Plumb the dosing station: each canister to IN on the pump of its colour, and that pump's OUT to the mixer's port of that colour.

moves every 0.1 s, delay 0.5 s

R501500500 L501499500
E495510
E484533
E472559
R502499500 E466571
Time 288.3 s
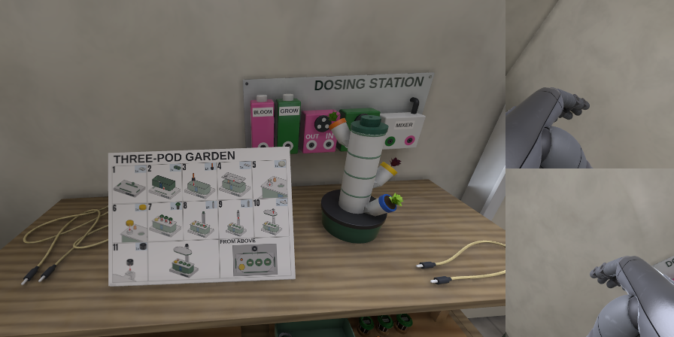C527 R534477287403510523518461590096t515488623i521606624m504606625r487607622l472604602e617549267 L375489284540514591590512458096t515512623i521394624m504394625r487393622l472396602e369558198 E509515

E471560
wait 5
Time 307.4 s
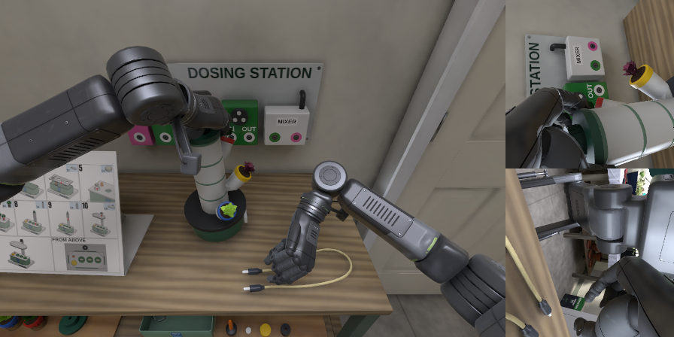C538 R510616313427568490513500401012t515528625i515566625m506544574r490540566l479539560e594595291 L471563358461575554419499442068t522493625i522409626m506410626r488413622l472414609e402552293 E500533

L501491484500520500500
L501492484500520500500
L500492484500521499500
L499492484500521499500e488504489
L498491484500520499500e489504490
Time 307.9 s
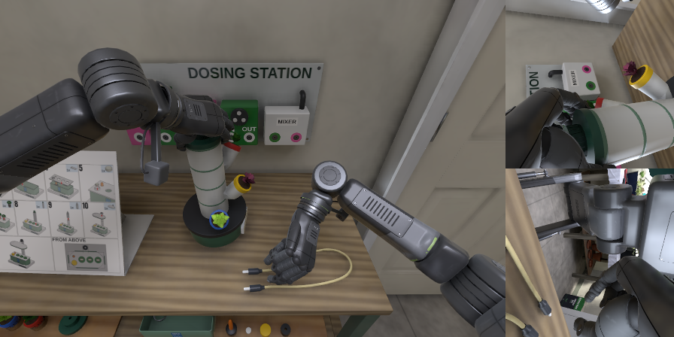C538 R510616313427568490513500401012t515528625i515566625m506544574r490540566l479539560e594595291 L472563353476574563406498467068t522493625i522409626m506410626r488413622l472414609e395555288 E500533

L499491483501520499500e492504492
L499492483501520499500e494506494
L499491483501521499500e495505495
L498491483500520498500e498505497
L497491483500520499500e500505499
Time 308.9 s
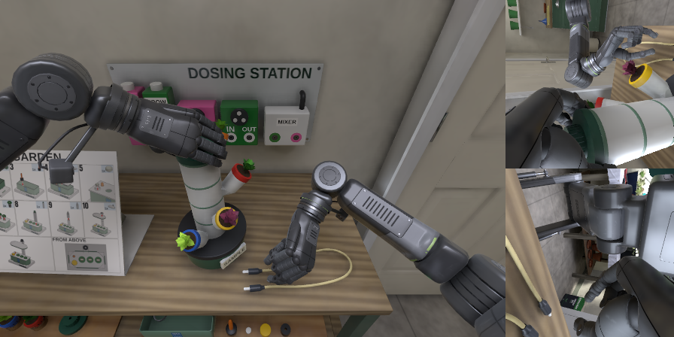C538 R510617313427568490513500401012t515528625i515566625m506544574r490540566l479539560e594595291 L473564340519574565405497532068t523492625i522409626m506410626r488413622l472414609e387561280 E500533

L498492485500520500500e507501507
L498492485500520500500e509501508
L498492485500520500500e510501509
L497493485499520499500e510501509
L497493485499520500500e511500510
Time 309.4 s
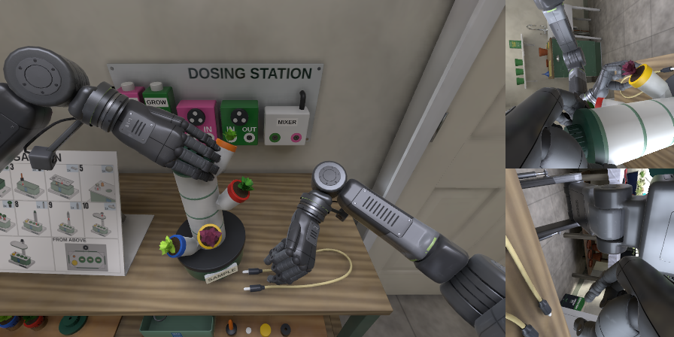C538 R510617313427568490513500401012t515528625i515566625m506544574r490540566l479539560e594595291 L472563333543573553425496566068t523492625i522409626m506410626r488413622l472414609e388564281 E500533

L498493486499520500500e511499510
L499494486500518500500e510497509
L499497489500513500500e507499506
L499499492500508500500e504500503
L499501495499504500500e503503502
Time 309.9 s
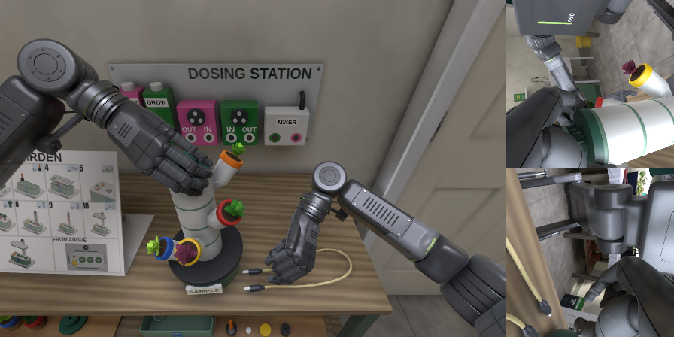C538 R510617313427568490513500401012t515528625i515566625m506544574r490540566l479539560e594595291 L472563327557573537449496586068t523492625i522409626m506410626r488413622l472414609e391565284 E500533

L499501497e502503501
Le501501500
L500495498499499501500
hold
hold
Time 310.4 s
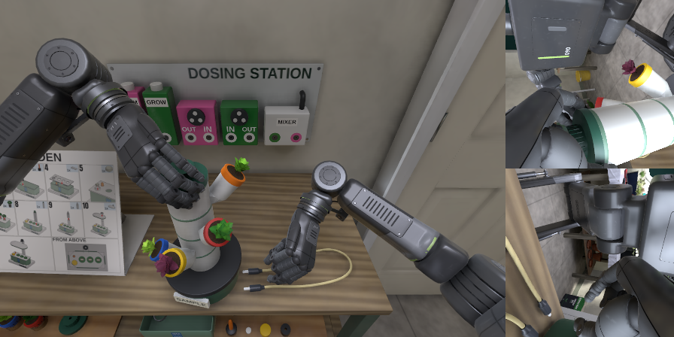C538 R510616313427568490513500401012t515528625i515566625m506544574r490540566l479539560e594595292 L472565322564573524470495595068t523492625i522408626m505410626r488413622l472414609e394566287 E500533

hold
R498506498 L500499498t498479498i499512500m499506499r500503500
R494514498500501500500 L499498498500501500500t501500500i501500500m501500500r501500500
R490524497 Lt500501500i500499500m500499500r500499500l500499500
R488529498 Lt500502500i500499500m500499500r500499500l500498500
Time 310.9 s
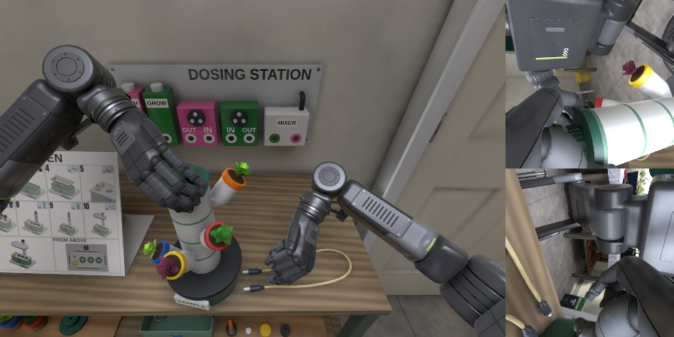C537 R510617313427568490513500401012t515528625i515566625m506544574r490540566l479539560e594595292 L472566322563574523470496595068t523492625i522408626m505410626r488413622l472414609e394567288 E500533

R489530498 Lt499502500i500499500m499499500r500498500l501500500
R490527499500501500500 Lt500503500i500499501m499499500r500498500l501499500
R493521499 Lt497510499i499493500m499494499r500492500l500490497
R495514498 L498499499t495514499i499490498m498488499r500489499l499486495
R498507499 L494496498t494515498i498491497m498488498r500486499l499487494
R499502499 L491491497i499495498m499492499l500491496
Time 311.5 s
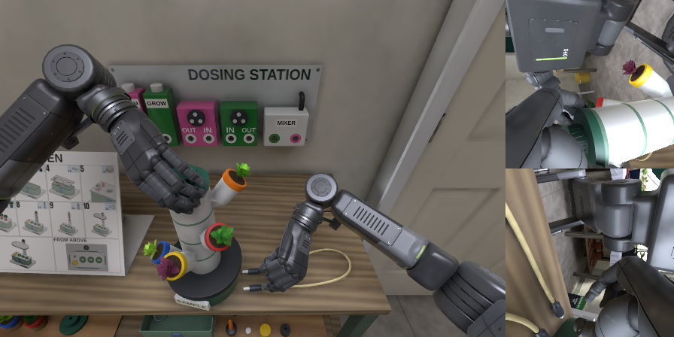C537 R507626313427568490513500401012t515528625i515566625m506544574r490540566l479539560e591599291 L472566322564574523471495596073t523494625i523405625m506407626r488411622l472413609e394567288 E500533

Rt500499500 L486485495t497504499i500499500m500499500r500495500
L483480493i500501501m500502501e492489495
L479475492e490486493
L478473491l500500501
Rt501499500 L481476492m500501500
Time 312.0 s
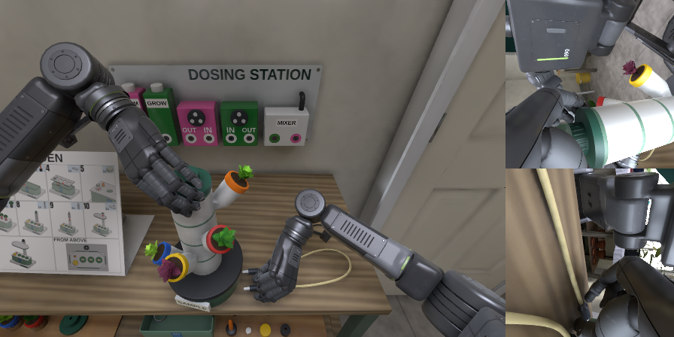C537 R503636312427568491512499401012t515528625i515566625m506544574r490540566l479539560e588603290 L471565322564574523471496596096t519508624i521394624m504394625r488398621l472400605e394567288 E500533

L485481494l500500501
L492488496
Ri499501500
hold
Ll500501501
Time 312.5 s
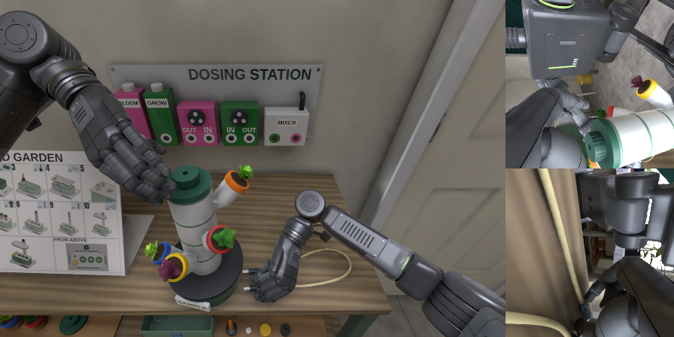C537 R504636312427568491512500401012t514528624i515566625m506544574r490540566l479539560e588603290 L461554318564574522471496596096t516513623i521394624m504393625r488393621l472395602e390561285 E500533

hold
Ll500500501
Ll500499499
L502500499
Ll500498499
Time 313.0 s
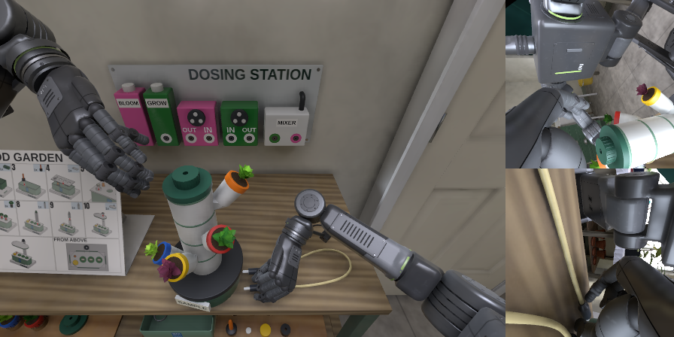C537 R503636312427568491512500401013t515527624i515566625m506544574r490540566l479539560e588603290 L458550317563574522471496596096t516512623i521394624m504394625r488393621l472396602e389559284 E500533

Rt501499500
hold
hold
hold
hold
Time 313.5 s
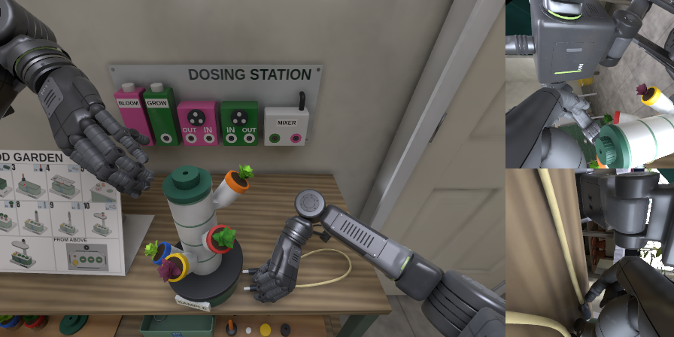C537 R503636312427568491512500401013t515527624i515566625m506544574r490540566l479539560e588603290 L458550317563574522471496596096t516512623i521394624m504394625r488393621l472398604e390559284 E500533

Rt502500500
hold
Rt502500501
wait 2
Li499501500m500510500r500504501
Li497501500m500534493r500526500l501512505
Li495500500m501555471r501559480l504543504
Rt501500500 Lm502550457r502561453l507563481
Li497500500m501528461r502538447l506551456
Rt501500499 Lm501508476r501510464l502523457
Lm501502493l500503474
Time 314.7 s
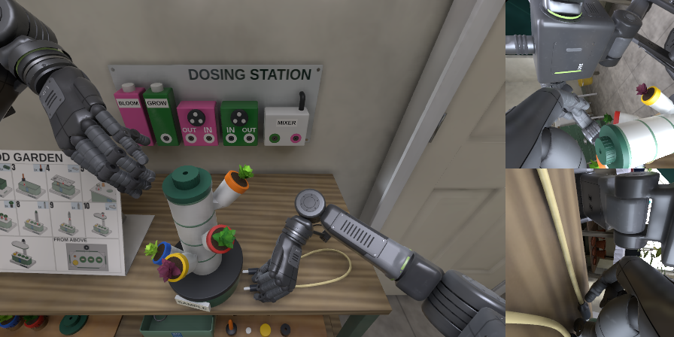C537 R503635313427568491512500401013t515527625i515566625m506544574r490540566l479539560e588603290 L458550317563574522471496596096t516512623i520395624m504399625r488396622l472396602e390559284 E500533

Lm500501495l500500494
Lr500500499l501500498
Lm500500497l501500498
Ri500498500 Lt500494502i500501501l501499497
Rt500504500i500495500 Lt500487502i500507502
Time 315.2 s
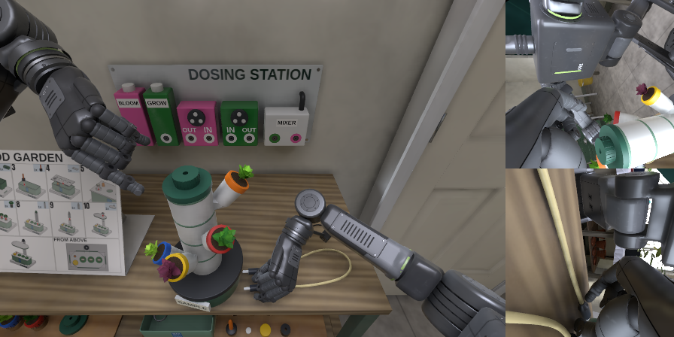C537 R504635312427568491512500401013t515527624i515566625m506544574r490540566l479539560e588603290 L458550317563574522471496596073t516513623i515394624m506456578r490460568l478462565e390559284 E500533

Lt500483501i500511501
Ri501495500 Li500514501
Rt500503500i500495500 Lt499491499i499512500
Rt500503500i501495500 Lt499490500i499512500
Rt500503501i501494500 Lt500486500i500512500
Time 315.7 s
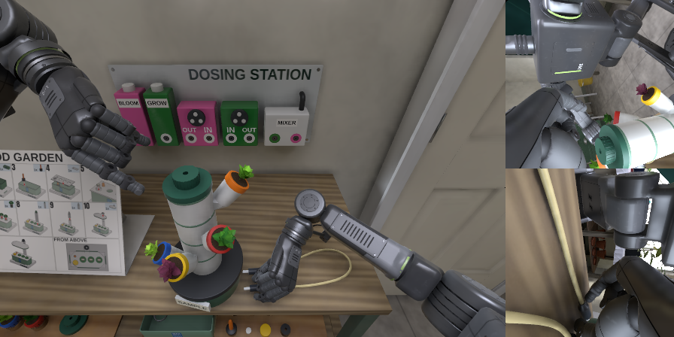C537 R503636312427568491512500401013t515527624i515565625m506544574r490540566l479539560e588603290 L458550317563574522471496596069t516510624i515396624m506456574r490460567l479461560e390559284 E500533

Rt500504500i501493499 Lt500486500i500512500
Rt501507498i502490497m500500499r500500499 Lt500489500i500512500
Rt502517493i503481492m500500497r500500497l501500497 Lt500492500i500512500
Rt503527488i505473486 Lt500502500i500502500
Rt503526489i505475488m500500497r500500497 Lt501492498i502510498m500500499r500499498l500500499
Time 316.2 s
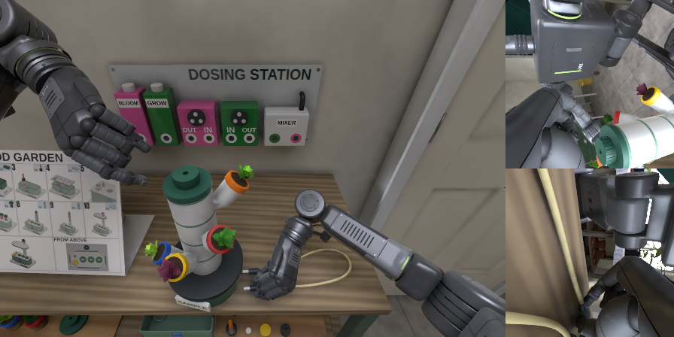C537 R503635312427568491512499401005t515532624i516560626m506544574r490540566l479539560e588603290 L458550317563574522471496596039t515490624i514415625m506456574r490460567l479461559e390559284 E500533

Rt502517494i503484493m500500497r500500497l501500497 Lt500499500i500504500m500500501r500500499l500500501
Ri503483493m500500497 Lt500497500l500500501
Rt501511497i502489496m500500497r500500497 Lt499501501i499499501m500500501r500500501l500500501
Rm500500497r500500497l500500498 Lt501488498i502511497m500500498r500500499l500500498
Rt502514495i503486494m500500497l500500498 Lt500498500i500501500m500500499r500500501l500500499
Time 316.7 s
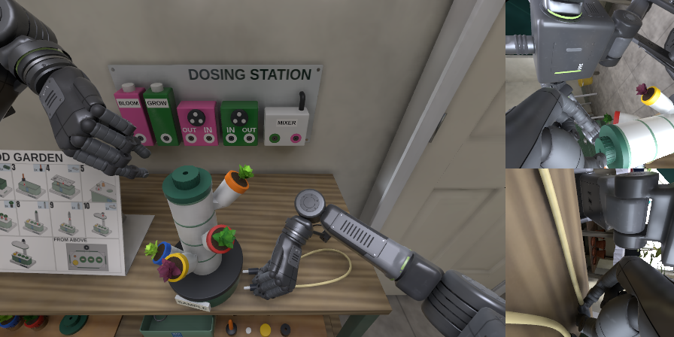C537 R503635312427568491512499401001t515534624i516556625m506544571r490540563l479539557e588603290 L458550317563574522471496596019t515477624i515430625m506457574r490460566l479461559e390559284 E500533

Rt502512496i502489496m500500497r500501497l500500498 Li499498500
Rt502513496i502488495m500500497l500501498 Lm500500501r500500501
Rt502516495i502485494m500500497 Ll501500501
Rt502519493i503482492m500501498r499501499 Li500499500
Rt501516495i502485494m500501498l500501499
